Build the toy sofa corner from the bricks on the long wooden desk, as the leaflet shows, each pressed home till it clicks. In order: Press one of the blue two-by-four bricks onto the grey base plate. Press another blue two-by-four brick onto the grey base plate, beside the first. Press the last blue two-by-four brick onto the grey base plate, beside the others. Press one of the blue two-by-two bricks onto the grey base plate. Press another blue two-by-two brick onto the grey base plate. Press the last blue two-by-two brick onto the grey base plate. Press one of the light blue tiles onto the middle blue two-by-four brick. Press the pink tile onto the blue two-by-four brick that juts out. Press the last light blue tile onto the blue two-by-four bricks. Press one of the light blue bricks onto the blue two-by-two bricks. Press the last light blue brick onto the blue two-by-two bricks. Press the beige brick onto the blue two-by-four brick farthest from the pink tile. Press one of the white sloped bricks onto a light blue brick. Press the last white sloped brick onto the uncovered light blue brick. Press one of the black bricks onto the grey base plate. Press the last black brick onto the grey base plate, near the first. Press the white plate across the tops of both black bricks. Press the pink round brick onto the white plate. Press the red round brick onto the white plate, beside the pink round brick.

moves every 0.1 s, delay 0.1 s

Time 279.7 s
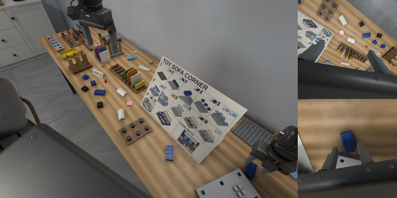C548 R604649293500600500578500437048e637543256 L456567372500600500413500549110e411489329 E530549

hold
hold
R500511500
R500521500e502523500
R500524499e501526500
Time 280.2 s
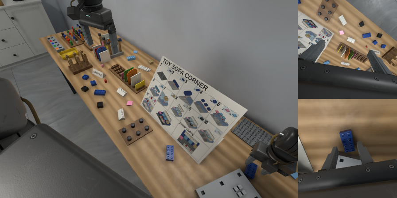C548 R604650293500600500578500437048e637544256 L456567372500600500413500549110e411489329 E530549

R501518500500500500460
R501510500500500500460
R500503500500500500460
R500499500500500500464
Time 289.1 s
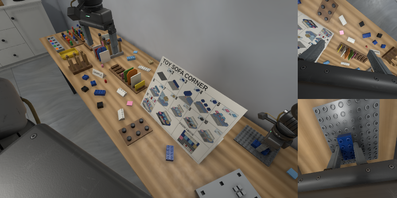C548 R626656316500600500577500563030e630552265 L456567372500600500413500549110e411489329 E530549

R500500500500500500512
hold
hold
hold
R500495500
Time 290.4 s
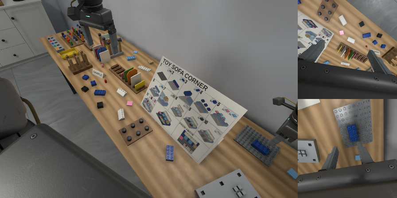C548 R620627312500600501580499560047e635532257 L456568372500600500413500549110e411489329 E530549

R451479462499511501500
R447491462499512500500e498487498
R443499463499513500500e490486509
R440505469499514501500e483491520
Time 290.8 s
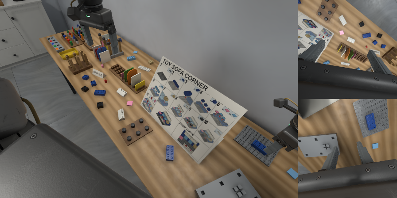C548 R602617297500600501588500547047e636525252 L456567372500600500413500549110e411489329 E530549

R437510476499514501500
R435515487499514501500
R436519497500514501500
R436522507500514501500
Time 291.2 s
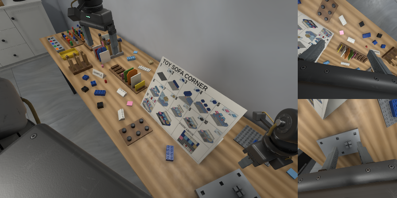C548 R578620287500600500596500530047e627524264 L456568372500600500413500549110e411489329 E530549

R440524516500513500500
R442527523500513500500e445523543
R445528527500512501500e447524535
R447529529500511501500
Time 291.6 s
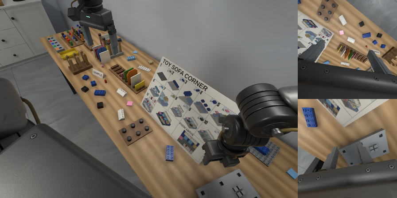C548 R553630293500600500599500511047e606532283 L456568372500600500413500549110e411489329 E530549

R448530531500511501500
R453530529501510500500e452536519
R459530525501509500500
R470526518501507500500
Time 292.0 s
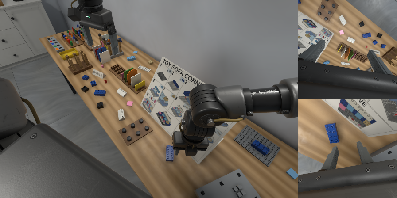C548 R532642304500600500600500496047e585544293 L456568372500600500413500549110e411489329 E530549

R483522512
R493516506
hold
hold
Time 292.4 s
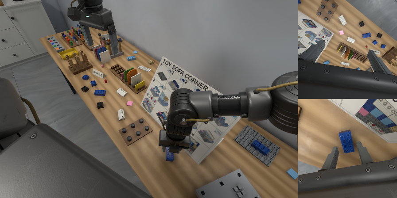C548 R523651309500600500599500490047e575553295 L456568372500600500413500549110e411489329 E530549

hold
R500500500500501500500
hold
hold
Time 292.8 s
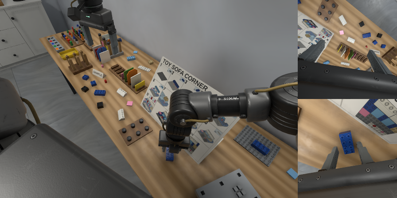C548 R523651309500600500599500489047e575554295 L456568372500600500413500549110e411489329 E530549

R500508499
R499516499
R499519499
R500515500500500500460
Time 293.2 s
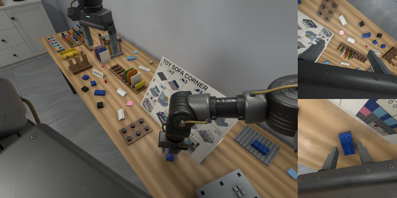C548 R523654309500600500599500489047e575556295 L456568372500600500413500549110e411489329 E530549

R500509500500500500460
R500503500500500500460
R500500499500500500466
R500498500
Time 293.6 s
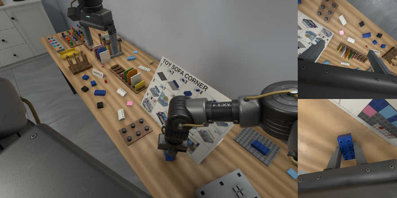C548 R523658309500600500599500489031e574559295 L456568372500600500413500549110e411489329 E530549

R501489500
R503477499
R514463494500497500500
R525454488500494500500
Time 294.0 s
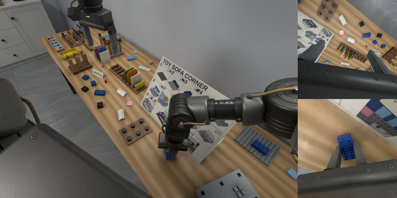C548 R523654309500600500599500489030e575556295 L456568372500600500413500549110e411489329 E530549

R538450483500492500500
R544453479500491500500e545458483
R548455477499490500500e550458477
R548457477499490500500e549460472
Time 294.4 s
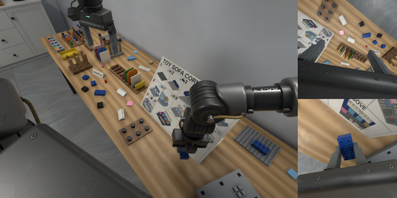C548 R536635303500600501600500499030e590541291 L456568372500600500413500549110e411489329 E530549

R550457478499489500500e550462466
R552458480499488500500e548464461
R555460485499488500500e547467456
R557463492500487500500e541464452
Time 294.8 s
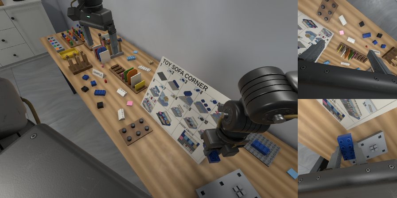C548 R556618295499600500599500514030e610525278 L456568372500600500413500549110e411489329 E530549

R558468502500486500500e532466454
R559471513500485499500e525474460
R557479525499485500500e517488473
R555487535500486500500e508496487
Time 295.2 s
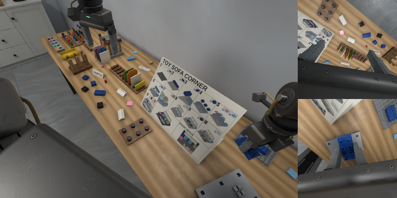C548 R579605295499600500595500532030e624513261 L456568372500600500413500549110e411489329 E530549

R551496543500486499500
R548504548501486499500
R543517548500487499500
R539529544501489499500
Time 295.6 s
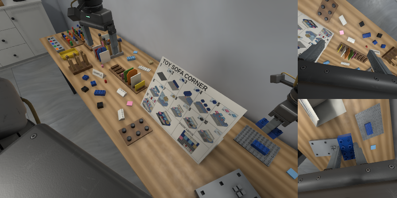C548 R600602312499600499586501550030e626513259 L456568372500600500413500549110e411489329 E530549

R531545536501490499500
R524557528501492499500
R515565518
R508567510501498499500
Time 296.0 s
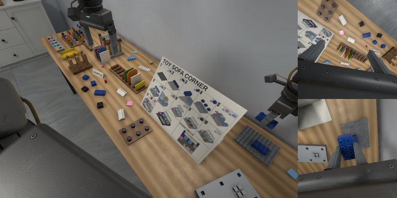C548 R613618326499600499579501562030e622525269 L456568372500600500413500549110e411489329 E530549

R502564504
R499555501501499500500
R498542500
R499528500
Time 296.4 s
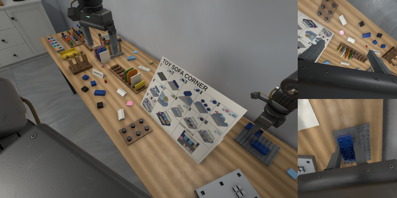C548 R615642329500600500577500563030e620542275 L456568372500600500413500549110e411489329 E530549

R499514500
R499505499
hold
hold
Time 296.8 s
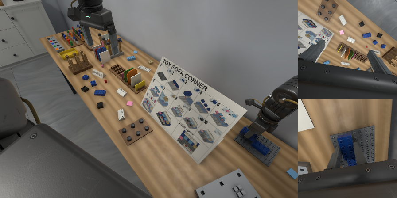C548 R615650329500600500577500563030e619548275 L456568372500600500413500549110e411489329 E530549

R501508500e500510500
R501515500e500517501
R502515498499500500500e499516500
R501509498
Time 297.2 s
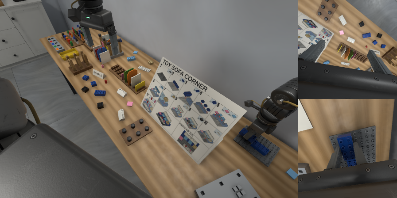C548 R615653329500600500577500563030e620552276 L456568372500600500413500549110e411490329 E530549

R501504499
R500503499
R500503500
R500504500
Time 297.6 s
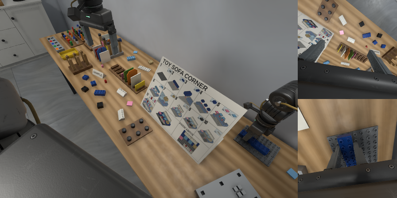C548 R616655329500600500577501563030e619554276 L456568372500600500413500549110e411489329 E530549

R500505500
R500506500
R500508500
R500510500
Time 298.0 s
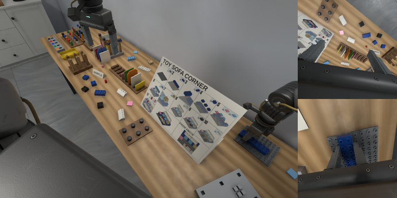C548 R616656329500600500577500563030e619554276 L457568372500600500413500549110e411489330 E530549

R500512500
R500514500
hold
hold
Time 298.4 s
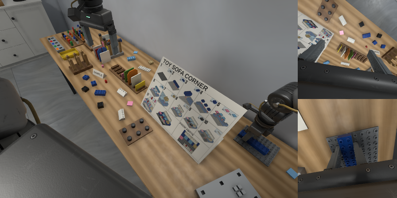C548 R616657329500600500578500563031e619555277 L457568372500600500413500549110e412489330 E530549

hold
R500505500
R500501500500499500511
R500500500
hold
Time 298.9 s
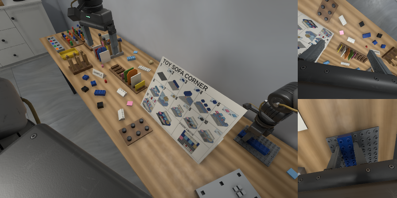C548 R616657329500600500577500564030e619555276 L456568372500600500413500549110e411489329 E530549

hold
hold
hold
hold
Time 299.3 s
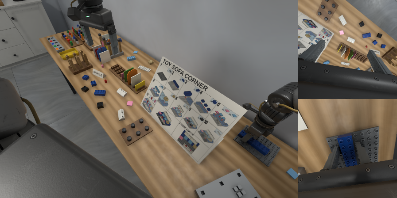C548 R616657329500600500577500564041e619555276 L456568372500600500413500549110e411489329 E530549

hold
L499500500
L496499500
L491498501501498500500
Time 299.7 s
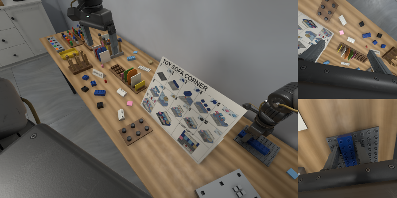C548 R616657329500600500577500564041e619555276 L456568372500600500413500549110e411489329 E530549

L486498502502497500500
L481498502502497500500e487499491
L476497502502496500500e485498488
L472497502502495499500e482499487
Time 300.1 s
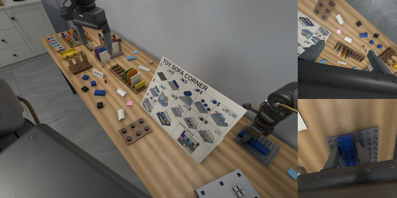C548 R616657329500600500577500564041e619555276 L450567373500600502411499546110e407489327 E530549

L468498501503495499500e478501486
L465500500503495499500e475503484
L462502498502494499500e473505483
L460504497502493499500e472508482
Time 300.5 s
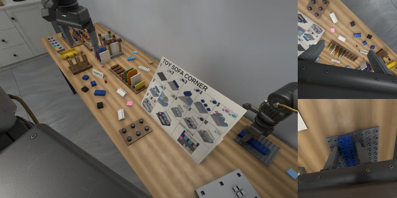C548 R616657329500600500577500564041e619555276 L437567373502600506408499539110e399490321 E530549

L459507495502493498500e470510480
L459510492501494498500e469514480
L460514490501494497500e469517480
L462519488500494497500e469520481
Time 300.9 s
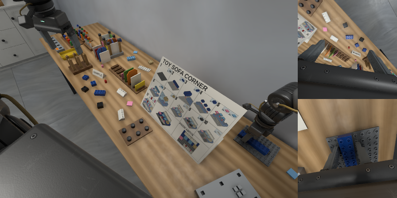C548 R616657329500600500577500564041e619555276 L421570371504600508405502531110e386494313 E530549

L465524487499495496500e470524482
L470528486498496495500e471528484
L476533485498498495500e473531486
L482537484498499495500e475534488
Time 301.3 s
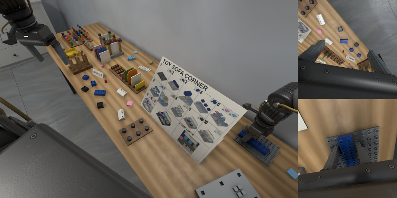C548 R616657329500600500577500564041e619555276 L407580365511599507403509524110e374504306 E530549

L489539484497500495500e477538492
L496541484497502494500e481540496
L504541486496504494500e485539500
L511542487496506494500e489540504
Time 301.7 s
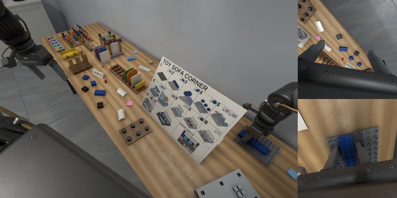C548 R616657329500600500577500564041e619555276 L404596359519598503405517525110e365519302 E530549

L518541487497508495500e493541508
L523538489498509495500e496540510
L528535490498511495500e502535515
L530531492498512496500e505531518
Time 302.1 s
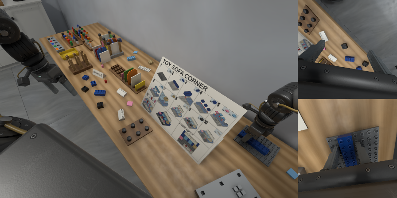C548 R616657329500600500577500564041e619555276 L411612354527596497410526535110e361535304 E530549

L532528493499513497500e509529521
L533524494500514498500e511526523
L532519496500515499500e514519525
L530515497501516500500
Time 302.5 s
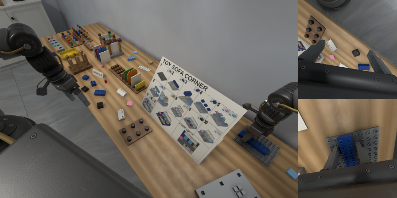C548 R616657329500600500577500564041e619555276 L424623352529595490419530551110e364547312 E530549

L529512498502516501500
Re501500500 L526509499503516502500e518506524
Re501500500 L524506500504515503500e518501524
L520503502504515504500e518495522
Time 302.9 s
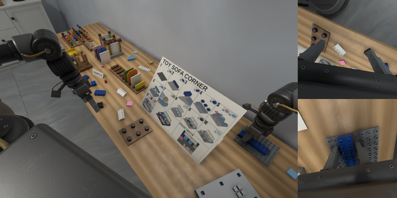C548 R616657329500600500577500564041e619556276 L435628351525596487432527569110e370553322 E530549

L515502503504514504500e517494519
R500499500 L512499504504513505500e517491519
L509498505505512505500e515490516
L506496506505511505500e514488514
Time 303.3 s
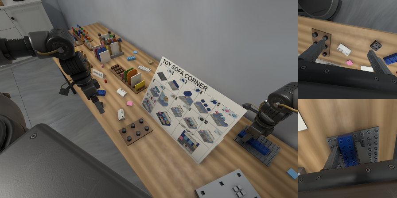C548 R616657329500600500577500564041e619555276 L442628353516598489445518582110e378549331 E530549

L503496505505510505500e512486510
L502495506505509505500e513485510
L500494506505508505500e512487508
L500493506504507505500e511487508
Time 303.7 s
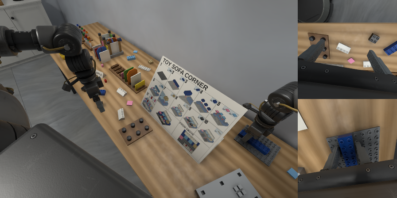C548 R616656329500600500577500564041e619555276 L443626355508600494456509590110e383544336 E530549

L498495505503505504500e507489505
L498495505503505504500e508490505
L498496504502504503500e505492503
L498497503502503503500e505494503
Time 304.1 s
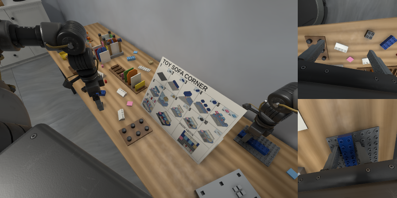C548 R616657329500600500577500564041e619555276 L442624358502600499463502593110e386540338 E530549

hold
L499499500
hold
hold
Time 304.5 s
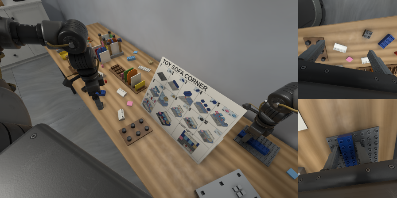C548 R616657329500600500577500564041e619555276 L442624358500600500465500594110e387538339 E530549

hold
R500489500 L497503507500495500500
R501475498 L494507516500488500470
R506460491 L489512527500479500500
R512452482 L485516535500472500500
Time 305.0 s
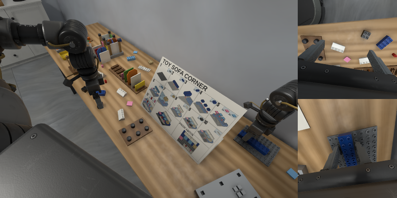C548 R616653329500600500577500564041e620552275 L440625361500600500458500591110e387539339 E530549

R519448474 L484518540501468500500e508503506
R522450469 L484518541501467500500
R525453464 L484518542501467500500
R525455463 L483519541500467500500
